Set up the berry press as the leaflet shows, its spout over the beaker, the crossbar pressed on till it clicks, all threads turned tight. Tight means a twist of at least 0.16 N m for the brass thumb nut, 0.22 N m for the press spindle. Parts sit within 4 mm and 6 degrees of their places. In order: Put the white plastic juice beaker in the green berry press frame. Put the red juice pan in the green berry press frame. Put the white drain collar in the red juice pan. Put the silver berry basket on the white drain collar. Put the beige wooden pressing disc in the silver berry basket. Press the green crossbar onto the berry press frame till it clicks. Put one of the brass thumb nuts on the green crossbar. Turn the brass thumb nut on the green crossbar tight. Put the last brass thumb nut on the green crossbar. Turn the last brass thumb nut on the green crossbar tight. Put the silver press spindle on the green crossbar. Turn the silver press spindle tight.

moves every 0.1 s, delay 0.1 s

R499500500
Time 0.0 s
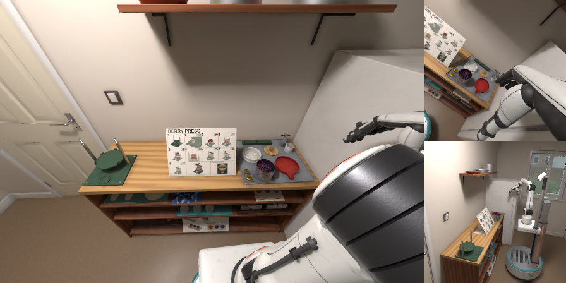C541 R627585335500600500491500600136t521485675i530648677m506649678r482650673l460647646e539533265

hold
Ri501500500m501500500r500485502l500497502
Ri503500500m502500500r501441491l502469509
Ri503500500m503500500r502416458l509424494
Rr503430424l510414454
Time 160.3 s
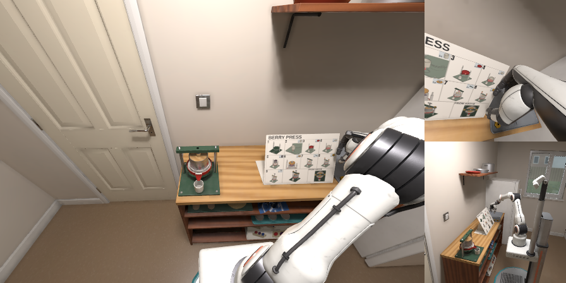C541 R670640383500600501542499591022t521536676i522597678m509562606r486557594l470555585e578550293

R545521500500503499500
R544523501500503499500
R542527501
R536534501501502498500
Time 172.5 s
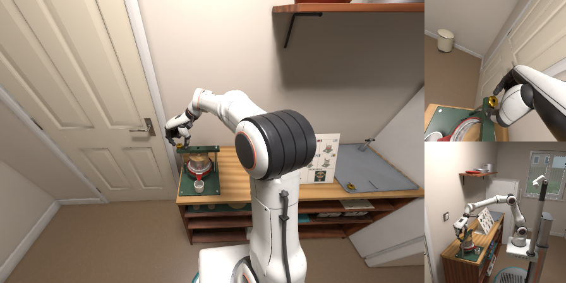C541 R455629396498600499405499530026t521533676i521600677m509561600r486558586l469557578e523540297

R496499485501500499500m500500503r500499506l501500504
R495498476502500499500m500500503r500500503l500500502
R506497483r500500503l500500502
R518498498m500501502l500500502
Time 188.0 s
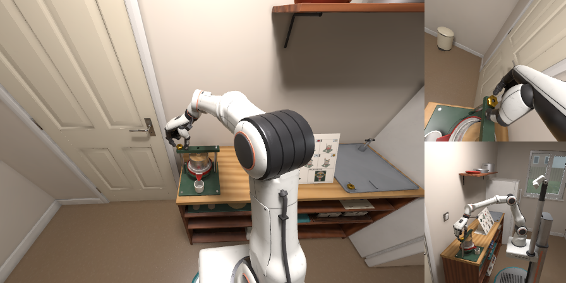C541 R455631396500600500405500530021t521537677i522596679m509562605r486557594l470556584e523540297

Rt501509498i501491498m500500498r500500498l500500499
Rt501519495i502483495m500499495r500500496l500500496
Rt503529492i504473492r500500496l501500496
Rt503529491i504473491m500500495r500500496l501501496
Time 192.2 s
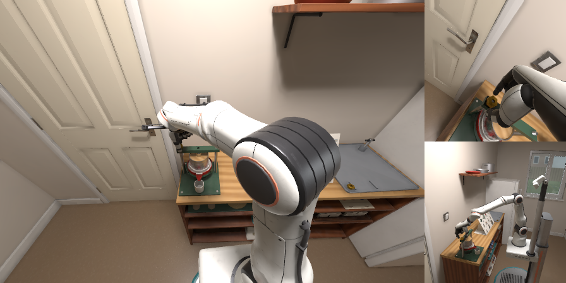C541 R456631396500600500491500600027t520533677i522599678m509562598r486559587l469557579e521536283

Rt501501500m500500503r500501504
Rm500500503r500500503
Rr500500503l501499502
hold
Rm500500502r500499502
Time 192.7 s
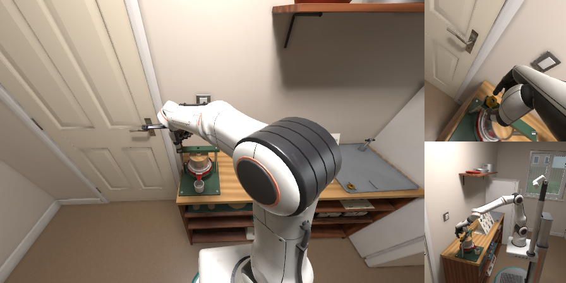C541 R456630396500600500491500600025t521534677i522599678m509562605r486558592l470555585e522536283

R502499500r500499502
hold
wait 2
R502491499t500501500i499499500
R505482499
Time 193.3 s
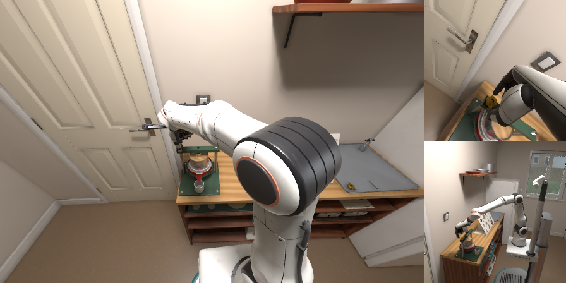C541 R456630397500600500491500600025t521534677i522599678m509562605r486557593l470555585e522536283

R517476497i500499500
R531478496500501500500
R543483495500502500500
R549489494500503500500
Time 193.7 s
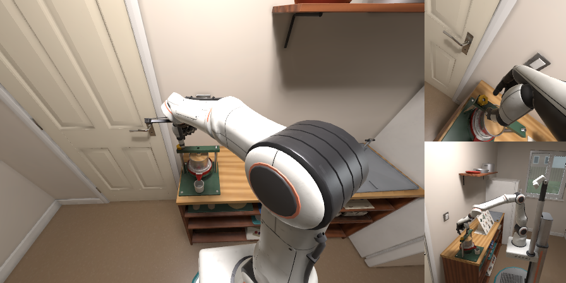C541 R465621396499600501492499600024t521535677i522599679m509562605r486557593l470555585e528534276

R552495493500504500500
R554500493500505500500
R554503493500506499500
R553504494500506499500
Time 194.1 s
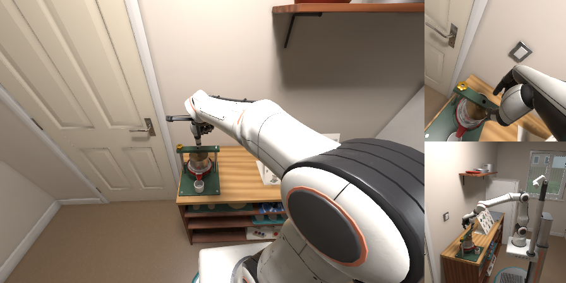C541 R488620393498600501499499600024t521535677i522599679m509562605r486557593l470555585e534533265

R552506494501506499500
R553507494501507499500
R554507494500507499500
R553507494500507499500
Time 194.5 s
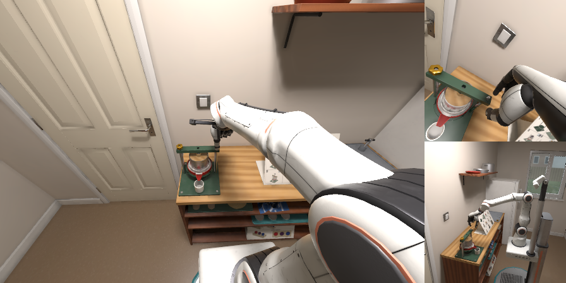C541 R511623391498600503508497600024t521535677i522599679m509562605r486557593l470555585e536533257

R552508494501506498500
R552508494501506498500
R552508494500507498500
R552509494500507499500
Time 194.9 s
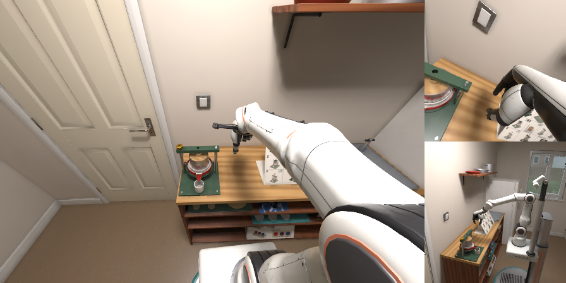C541 R534626388499600504517497598024t521535677i522599679m509562605r486557593l470555585e535533254

R552509494501506499500
R553509494501506498500
R553509494501507498500
R552509495500507498500
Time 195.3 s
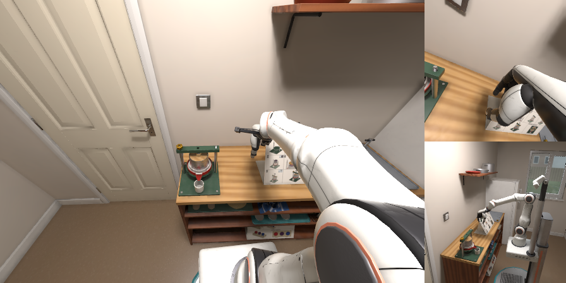C541 R557630386499600505527496596024t521535677i522599679m509562605r486557593l470555585e533533255

R553510494500507498500
R552511494501506498500
R551511494501506498500
R552511495500507498500
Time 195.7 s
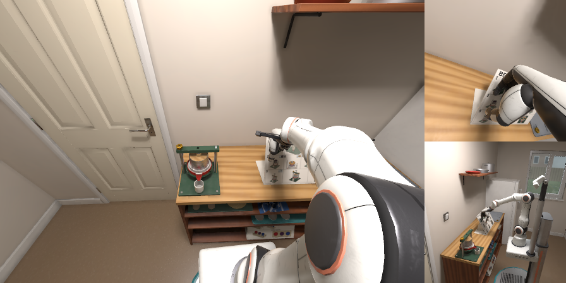C541 R579635384500600506536495593024t521535677i522599679m509562605r486557593l470555585e534533261

R553512495500507498500
R552512494501507498500
R552512494501507498500
R551513494501506498500
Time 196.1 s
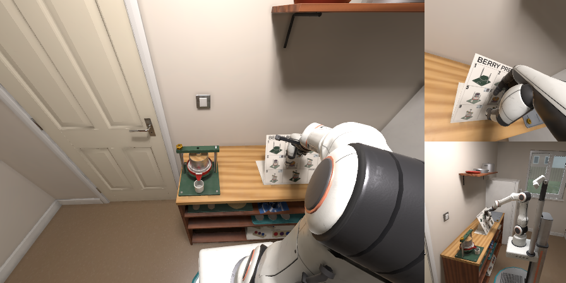C541 R602640381502600506545494589024t521535677i522599679m509562605r486557593l470555585e539533270

R551514494501506499500
R551514494500507499500
R550515495500507498500
R550516495501506498500
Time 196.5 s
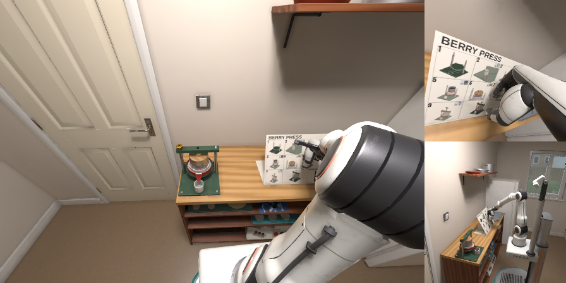C541 R625646379502600506553493584024t521535677i522599679m509562605r486557593l470555585e549535279

R549516495501506498500
R550516495501507498500
R549516495501507498500
R550517495501507498500
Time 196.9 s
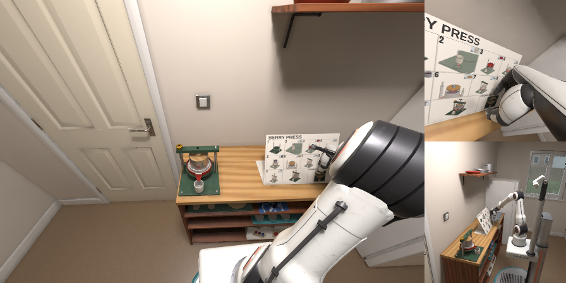C541 R649654376504600507562492578024t521535677i522599679m509562605r486557593l470555585e562540286

R549518495501506498500
R548519495501506498500
R548519496501506497500
R547518496501506497500
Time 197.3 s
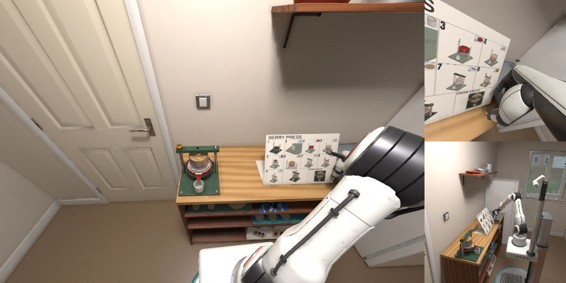C541 R668662374505600507568491573024t521535677i522599679m509562605r486557593l470555585e576548291

R548518496500506498500
R547518496500504498500
R545517497501503498500
R538515497
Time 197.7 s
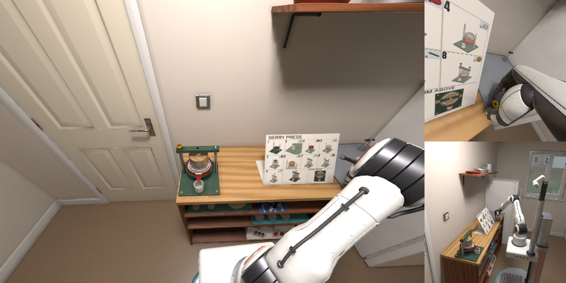C541 R692671371506600507573491568024t521535677i522599679m509562605r486557593l470555585e589560295

R526513499501501498500
R515512500
R506507501
hold
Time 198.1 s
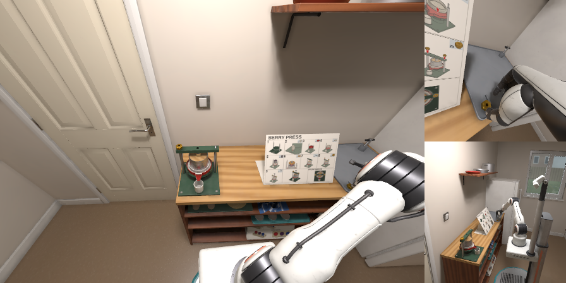C541 R700676370507599507573490567024t521535677i522599679m509562605r486557593l470555585e595566296

hold
hold
hold
hold
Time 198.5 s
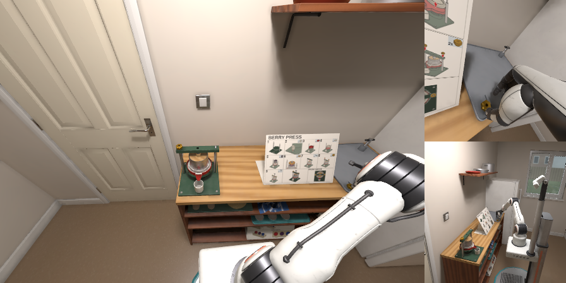C541 R700676371508599508573489567024t521535677i522599679m509562605r486557593l470555585e595566296

R498499500
R497499500
hold
hold
hold
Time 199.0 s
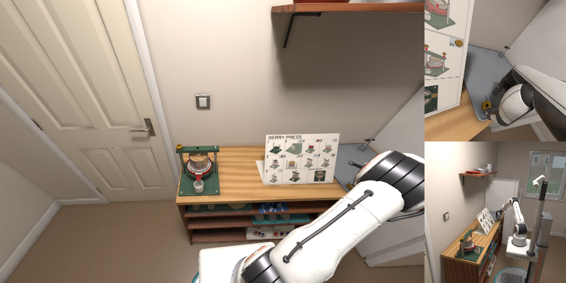C541 R700676371508599508573489567024t521535677i522599679m509562605r486557593l470555585e595566296

R499505499
R499512499499500500500
R498516499
R499515500t500502500i500497500
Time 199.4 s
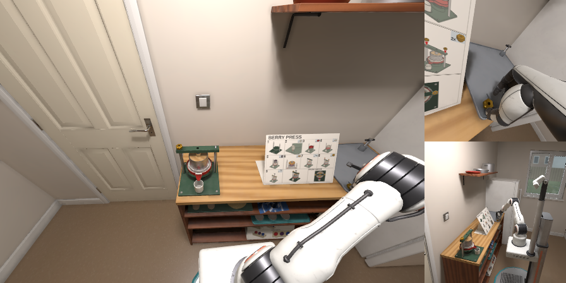C541 R700681371508599507573490567024t521535677i522599679m509562605r486557593l470555585e596568297

R499512500t500504499i500494499m500500499l500501499
R499509500t500502500i500498500m499500500
R499504499
Rm500500501
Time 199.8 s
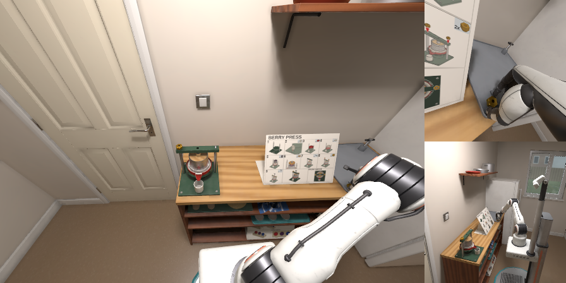C541 R700685371508599507573490567020t521537676i522595678m508562605r486557593l470556584e597569298

Ri499501500l500500501
Rt500502500i499497500
Rt500505500i499495500
Rt500505500
Rt500501500i500498500
